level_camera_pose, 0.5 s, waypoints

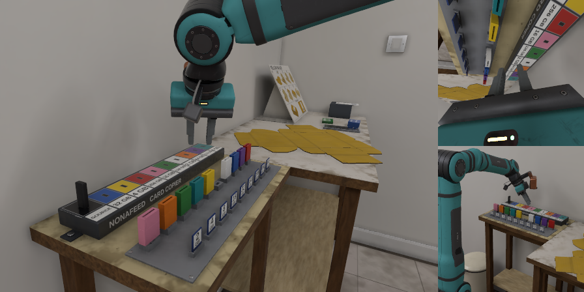R -34 146 543, -6 87 49, -99 0 -11, 26. Camera 258, 1 29 96, 100 -4 0
R492537386494587549401500489026

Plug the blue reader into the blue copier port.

R510542402516587547406500533026
